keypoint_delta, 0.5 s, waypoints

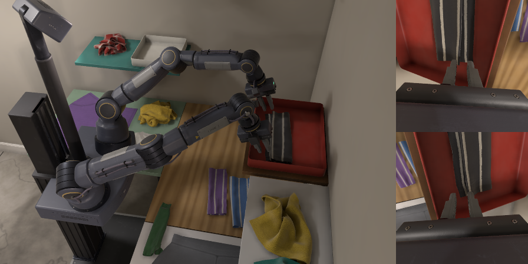R 217 972 904, 42 91 1, 89 -41 -20, 22. L 263 971 1133, 40 91 -9, -89 41 20, 20. Base. Camera 2154, -1 70 72, 100 2 0

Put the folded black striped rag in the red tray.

R494464500520494497523482496 L500464500518494496523483495 B500500500
